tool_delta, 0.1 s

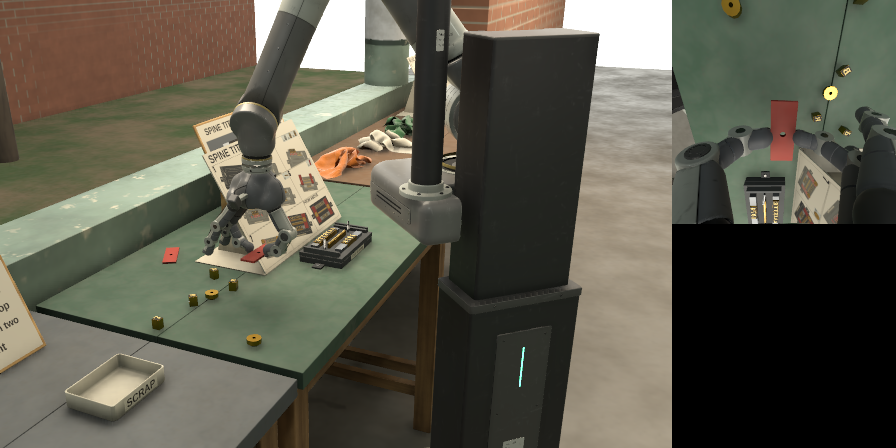R -160 554 1322, -3 100 1, -91 -3 42, 24, tips 0 -26 158, 30 100 174, 0 21 161, -30 100 174. Base. Camera 1462, 0 35 94, 100 0 0

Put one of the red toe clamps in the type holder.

R457465488501498538485t500503499i500500500m500495498r500500500 B500500500
